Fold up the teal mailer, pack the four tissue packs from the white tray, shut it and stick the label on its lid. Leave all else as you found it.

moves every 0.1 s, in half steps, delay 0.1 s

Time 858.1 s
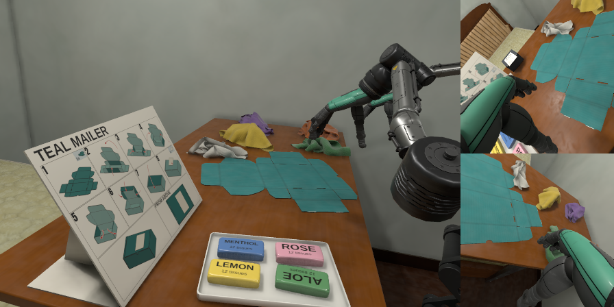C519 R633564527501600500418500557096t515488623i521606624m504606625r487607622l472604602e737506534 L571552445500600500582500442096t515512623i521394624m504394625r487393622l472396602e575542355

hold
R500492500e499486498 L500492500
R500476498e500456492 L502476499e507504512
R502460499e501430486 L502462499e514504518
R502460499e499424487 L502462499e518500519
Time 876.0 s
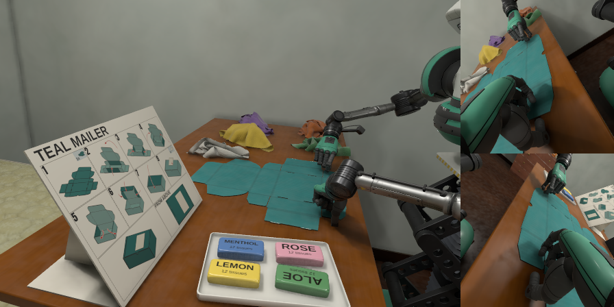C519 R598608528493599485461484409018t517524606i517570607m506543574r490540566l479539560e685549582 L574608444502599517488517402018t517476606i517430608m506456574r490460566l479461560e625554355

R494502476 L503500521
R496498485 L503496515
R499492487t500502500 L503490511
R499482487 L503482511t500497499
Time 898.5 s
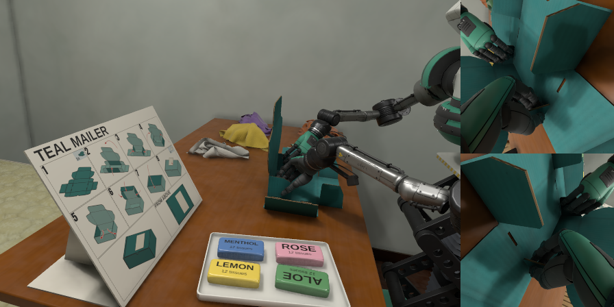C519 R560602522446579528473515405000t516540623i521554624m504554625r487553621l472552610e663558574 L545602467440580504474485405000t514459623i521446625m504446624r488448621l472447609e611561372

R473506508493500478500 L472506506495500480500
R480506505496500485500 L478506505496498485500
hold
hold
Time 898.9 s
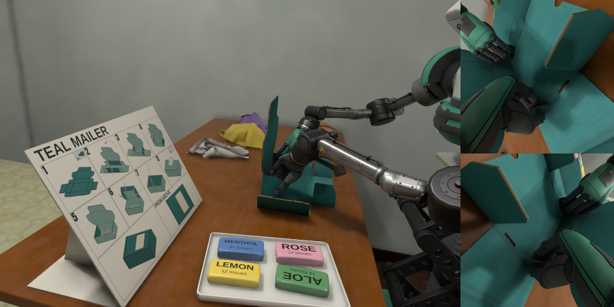C519 R556602523456587525475515404000t516540623i521554624m504554625r488553621l472552610e655557571 L540602469450587501472485405000t515459623i521446624m504446625r488448621l472447609e605560379

R498506501
hold
Rt502515494i499490496m500496498 Lt502488495i499508497m501502499r500501500
Rt503526487i499485493m500493496r500498499 Lt501495499i500503499m500501500
Rt504532483i499482492m500492496r500497499 Lt500501500i500499500m500499500r500499500
Ri498481491m501492496l500499500 Lt500501500l500499500
Rt504532483 Lt500501500i500498500m500498500r500498500l500497500
Ri500479490m501491496r501497499 Lt500502500i500497500m500497500r500497500l500496500
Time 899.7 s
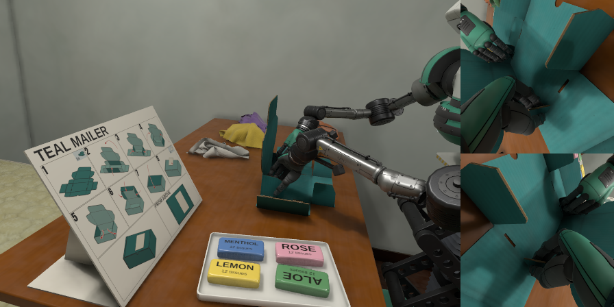C519 R556602523457587525475515404000t515541623i519554624m504553624r488552621l472552610e655557570 L540602468450587501472485405001t515461624i521444625m504445625r488447621l472446609e605560380

Lt500504500i500495500m500495500r500495500l500494500
Lt500510500i500490500m500489500r500488500l501490500
Lt500510501i500492501r500491500l500490500
Li500494501m500494501r499492500l500492500
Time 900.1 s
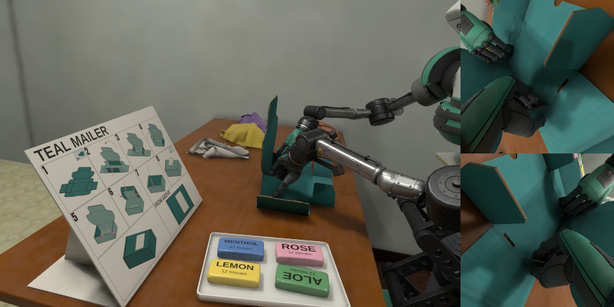C519 R556602523456587525475515404000t516541623i522553625m504553625r488552621l472551610e655557570 L540603468451587501472485405012t515466624i521439624m504439625r488441621l472439609e605560380

Li500496501l500495500
Li500496501
Li500496501
Li501496501
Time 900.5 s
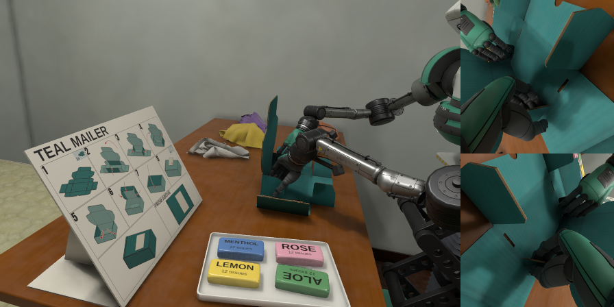C519 R556602523456587525475515404000t516541623i522553625m504553625r488552621l472551610e655557570 L540602468451587501472485405024t515473625i521434625m504433626r487433621l472431609e605560380

L500500502t500501500i501495501r500499500
L500482510505502495500m500499500
L504456519511504488500l500499500
L513424514512504495500i500499500
L528404496511504505500i500501500r500499500l500499500
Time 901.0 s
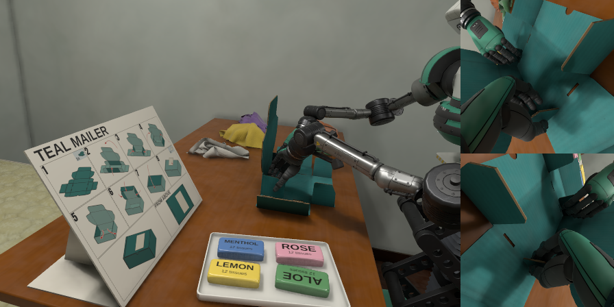C519 R556602523456587525475515404000t516541623i522553625m504553625r488552621l472551610e655557570 L541596471455589506470491405028t514474625i522430626m504432626r487432621l472430609e603560381

L555420476507504512500t501501500m500499500l500499500
L583456463506504516500
L603490457504502515500t500502500r500499500l500499500
L611506457505502514500t500501500
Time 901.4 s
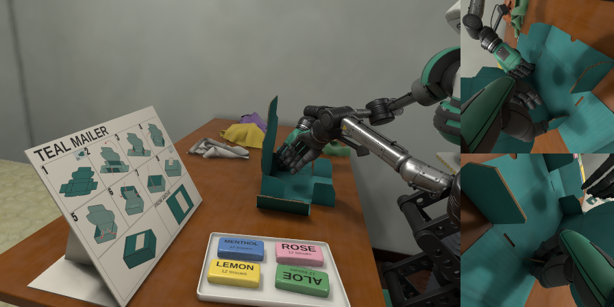C519 R556602523456587524475515404000t516541623i522553625m504553625r488552621l472551610e655557570 L554582466446584512468493405029t515475625i521431626m504431626r487431621l472429609e608556370

Rt504532482m501491495r500498499 L604514463503504511500m500499500l500499500
L588514468503504511500
L568510475502502509500
L551506484502502507500
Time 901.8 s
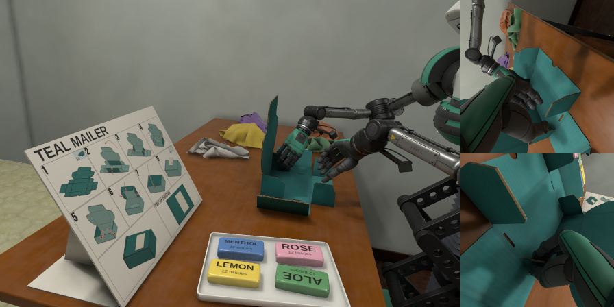C519 R555602523456587525475515404000t517541623i522553625m505553624r488552621l472551610e655557570 L574585459439578515467493406030t515476625i522431626m504430626r487430621l472428609e622548353

L529504493
hold
L500502500
hold
Rr500499500 L500500500
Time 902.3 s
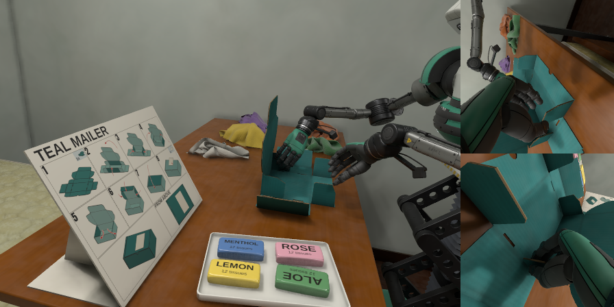C519 R555602523456587525475515404000t517541623i522553625m505553624r488552621l472551610e655557570 L579585457438576516467493406030t515476625i522431626m504430626r487430621l472428609e626542348

hold
L496504501t500498500i499502500m500502500r500502500l500502500
L485518504
L475530508t500496500i500504500m500505500r500504500l500504500
L471536509t500494499i500505499m500502499
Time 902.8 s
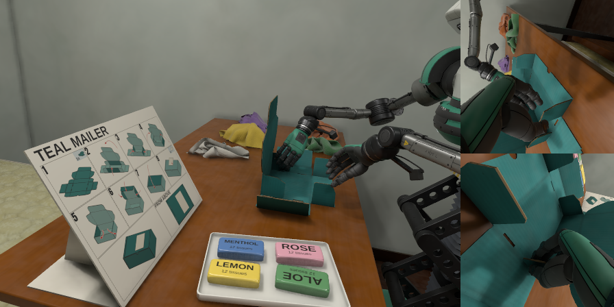C519 R555602523456587525475515404000t517541623i522553625m505553624r488552621l472551610e655557570 L577588458438576516467493406026t515474625i521433626m504432626r487432621l472430609e626544349

L475532508t500499500m500502500r500501500l500501500
L484522508t500498499i500503499r500504500l500504500
L490512508t501488497i500507498m501504499
L495506505t500497500i500501500m500504500
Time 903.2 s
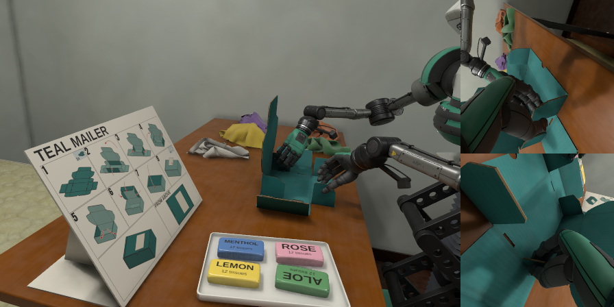C519 R555602523456587525475515404000t517541623i522553625m505553624r488552621l472551610e655557570 L573593459438577516467493406019t515470624i521438625m504435626r487436621l472434609e625549352

L500502502t500494498i500503499m500503499
Lt499505501i500497501m500500501
Lt500500501i500502501m500505500r500504500l500505500
Lt500501502m500504500
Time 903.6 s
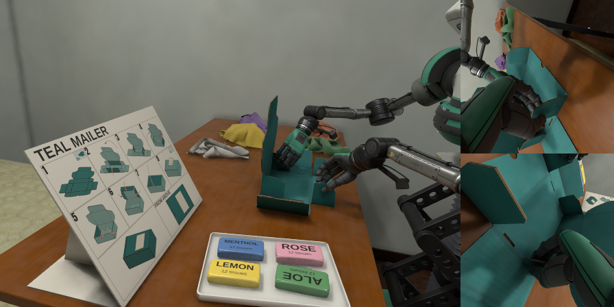C519 R555602523456587525475515404000t517541623i522553625m505553624r488552621l472551610e655557570 L573594460438576516467493406012t515466623i521440625m504438625r487438621l472436609e624550353

Lt500498501i500504500m500505500r500505500l501506500
Rt503532482i497479489 Lt500496500i500505500m500505500r500505500l501506500
Lt500495500i500505500m500505500r500505500l500506500
Lt500495500i500505500m500505500r500505500
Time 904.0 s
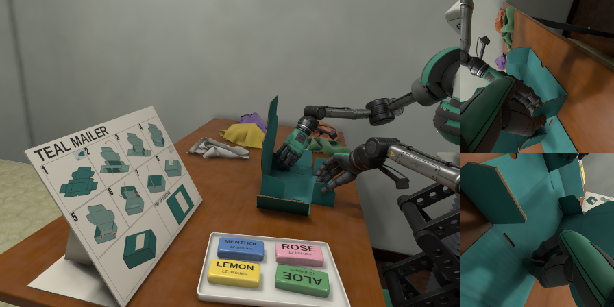C519 R555602523456587525475515404000t517541623i522553625m505553624r488552621l472551610e655557570 L573594460438576516467493406004t515463624i521444626m504445625r487444621l473444609e624550353

Lt500496500m500504500r500504500
Lt501488495i499507497m500502498r500505500l500503500
Lt503474488i499514493m501505496
Lt505464479i498521489m501509494
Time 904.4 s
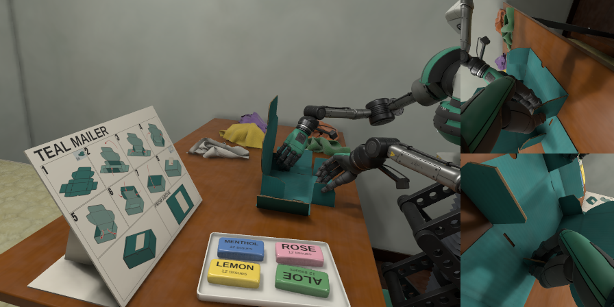C519 R555602523456587525475515404000t517541623i522553625m505553624r488552621l472551610e655557570 L573594460438576516467493406000t515461624i521446626m504448625r487450622l472448609e624550353

Lr502506497
Lt504466481m500510495r502507497l501501500
L500500500i497522489
Lr501505497
Lr501505497
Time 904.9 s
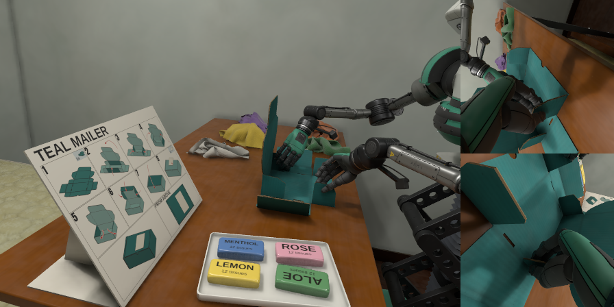C519 R555602523456587525475515404000t517541623i522553625m505553624r488552621l472551610e655557570 L573594460438576517467493406000t516459624i522446625m503449624r488451622l473450609e624550353

L500500500500498500500
hold
L496498501498498493500
L489496503495500486500
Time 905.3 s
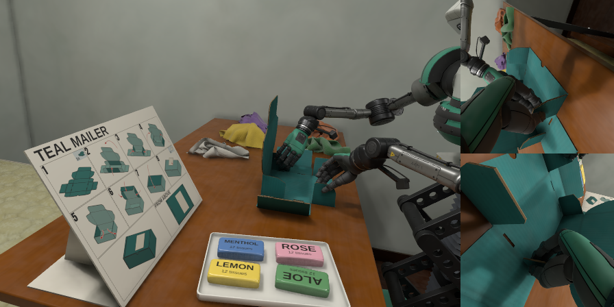C519 R555602523456587525475515404000t517541623i522553625m505553624r488552621l472551610e655557570 L573594460438577516467493406000t516459624i521446625m502449624r488451621l473450609e625550353

L480492505493500471500
Ri497478488 L471490507490498458500
L463490509486498447500
L458492510484500438500
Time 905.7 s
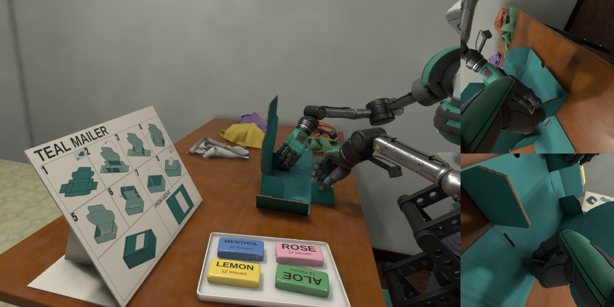C519 R556602524456587525475515404000t517541623i522553625m505553624r488552621l472551610e655557570 L570593460453588512466494406000t516459624i521447625m502449624r488451621l473450609e618553358

L454498511483500434500t503466481m502508496r500503498
L452504513481498434500
L454510513481498434500
L458516512482498438500
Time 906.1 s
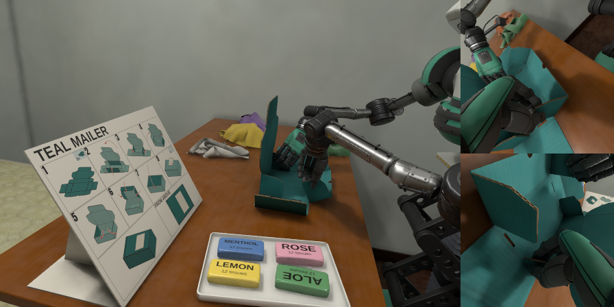C519 R556602524456587525475515404000t516541623i521553625m505553624r488552621l472551610e655557570 L563591462496600501464500407000t516459624i521447625m503449624r487451620l473450609e604556376

L473516508488498458500
L489514502
L499512498497500495500
hold
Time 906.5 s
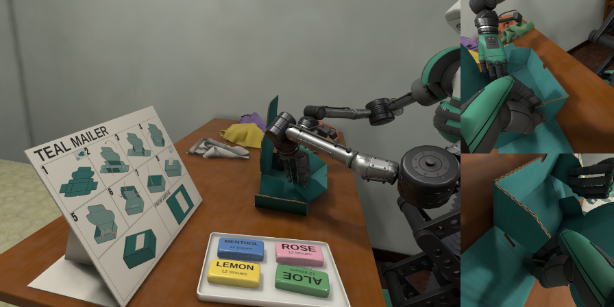C519 R556602524457587525475515404000t516541623i521553625m505553624r488552621l472551610e655557570 L558592464526596494465503406000t516459624i521447625m503449624r487451620l473450609e595555390

hold
L493518502498498500500
Rt502527486i498481490m499493496r500500501 L487526503t501471485i499518492m501506498r501502500
Rt501523489i498483492m499494497r500501501 L483534504t500475488i499515493m501505498
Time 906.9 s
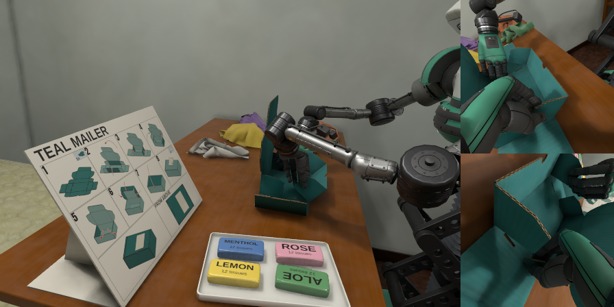C519 R556602524456587525475515404000t516541623i521553625m505553624r488552621l472551610e655557570 L558592464526596494465503407000t516459624i521447625m503449624r487451620l473450609e595555391

Rt501520491i498485493m500495498 L481540504t500478490i500514494m501505498
Rt501518492i497487494m501496498r500496498 L485546503t502480491i501513495
R498506500502500500500t501517493m501497499r500496498 L488546499t502481492i499512495
R498506500507500514500t502516494i500488495r500497499 L494540499t502482493i498511496m500504498r500502499
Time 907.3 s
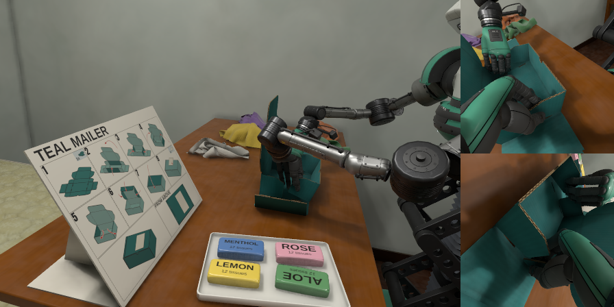C519 R556602524457587525475515404000t516540623i520553625m504553624r488552622l472551610e655557570 L554596465527596494465504406000t516459623i522446625m504448625r488450622l473450609e594554395

R502508500512500528500t502515494r500498499 L497528497t501484494
R504510501516498535500t501515494 L500520498
R502508500518498537500i498490495 Lt501485494
R500508500515500539500 Lr500500501
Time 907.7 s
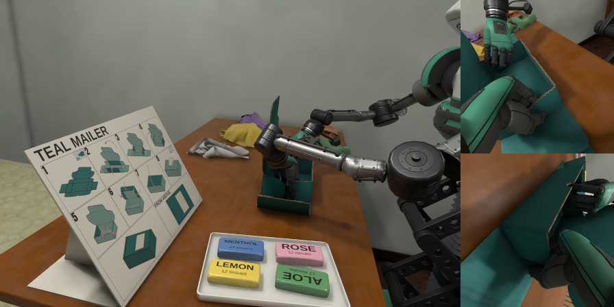C519 R556603523443576530473517405000t516539623i522552624m505553625r487552622l472551610e660558572 L552600465527596493465503406000t516459623i521445626m504448625r488451621l473450609e593555397

R500508498514500536500i499490496
R500506498511498523500
Rt502515495i499491497r500499500 Lt500486494r500502499
R498506500 Lr500503499
